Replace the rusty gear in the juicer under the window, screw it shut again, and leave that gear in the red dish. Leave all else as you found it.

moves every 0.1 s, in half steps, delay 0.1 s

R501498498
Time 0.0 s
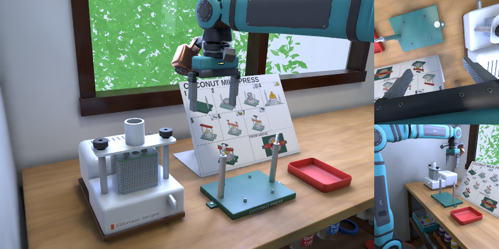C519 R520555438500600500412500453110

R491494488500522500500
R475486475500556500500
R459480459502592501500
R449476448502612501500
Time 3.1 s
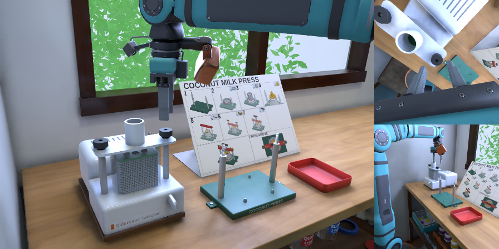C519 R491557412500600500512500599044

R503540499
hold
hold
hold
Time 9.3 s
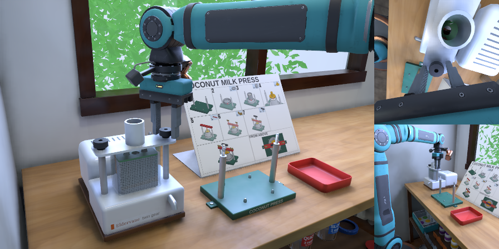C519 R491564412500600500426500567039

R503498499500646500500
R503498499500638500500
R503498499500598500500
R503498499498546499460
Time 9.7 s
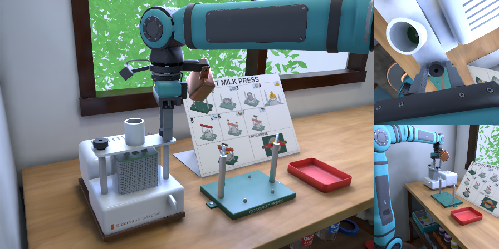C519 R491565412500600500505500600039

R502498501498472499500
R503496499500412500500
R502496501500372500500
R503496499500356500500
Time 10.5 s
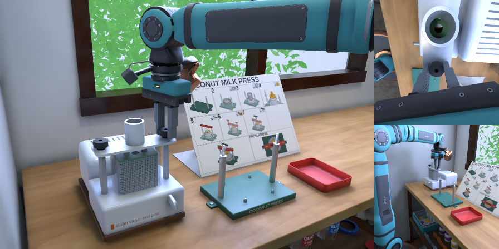C519 R491565412500600500416500554029

R503496499500356500500
R503496499500356500500
R503496499500356500500
R503496499500354500500
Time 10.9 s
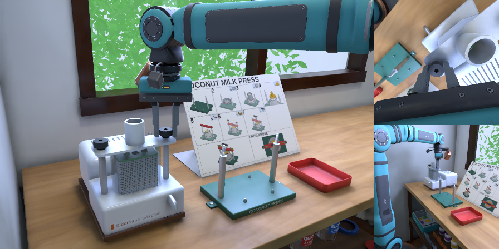C519 R491564412500600500403500475029

R504496497501354498500
R504496497501354498500
R504496500501356498500
R504496500500356500500
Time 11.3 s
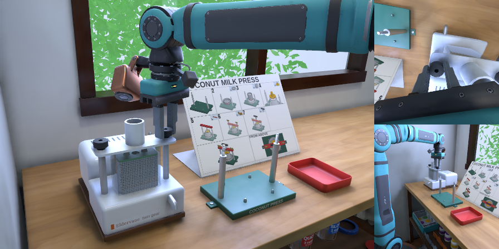C519 R491564412500600500454500411029

R504496500500356500500
R504496500501354498500
R504496500501354498500
R504496500500354500500
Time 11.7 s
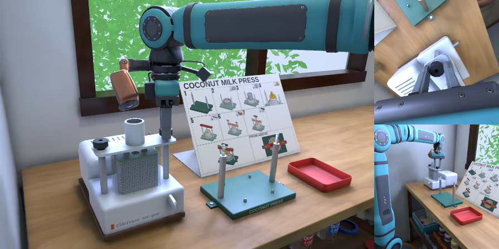C519 R491564412500600500535500406029

R504496500500354500500
R504496500500356500500
R504496500500356500500
R504496500500356500500
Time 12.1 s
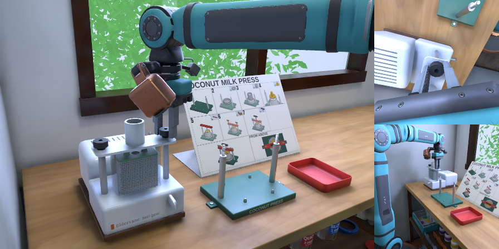C519 R491564411500600500596500473029

R503496502500354500500
R503496502500362500500
R503496502500400500500
hold
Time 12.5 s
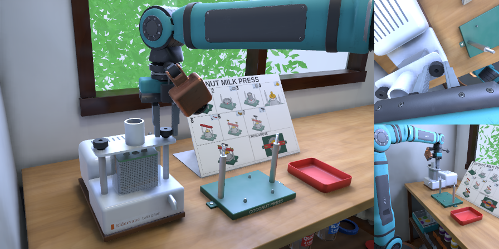C519 R491564411500600499588500548029

hold
hold
hold
R502496501502546501510
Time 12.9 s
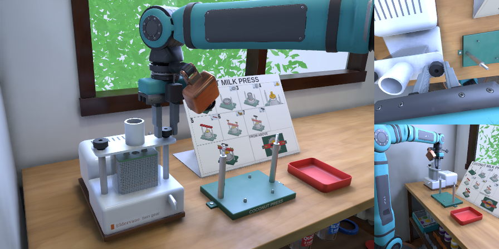C519 R491564411500600500584500555029

R502496501502592501500
R503496499500632500500
R503498499500644500500
R503498499500646500500
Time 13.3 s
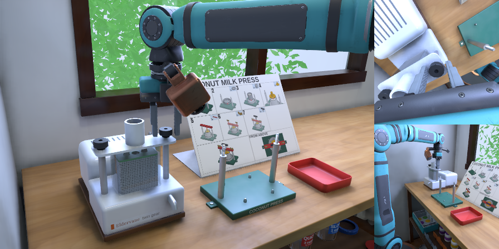C519 R491564412500600500600500498039

R503498499500646500500
R503498499502644501500
R503498499501644503500
R503498499502644501500
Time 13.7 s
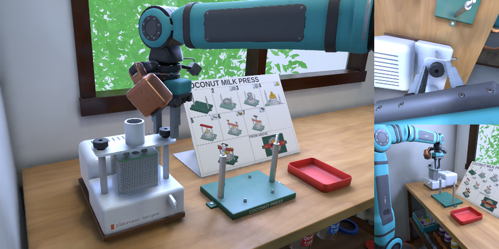C519 R491564412500600500557500418039

R503496499501646503500
R503496499500646500500
R503496499499646502500
R504498497500644500500
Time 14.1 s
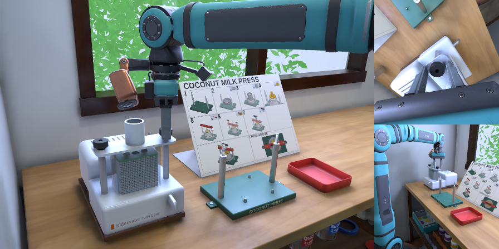C519 R491564412500600499477500403039

R503498499502644501500
R502498497502644501500
R501498498502646501500
R503498499502646501500
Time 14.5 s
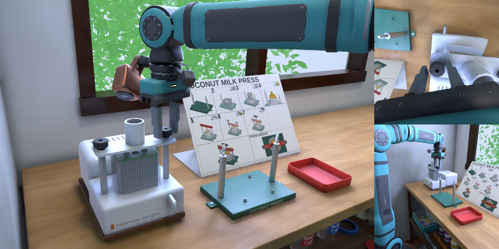C519 R491564412500600500418500442039

R503498499500646500500
R503498499500644500500
R503496499500644500500
R503496499500644500500
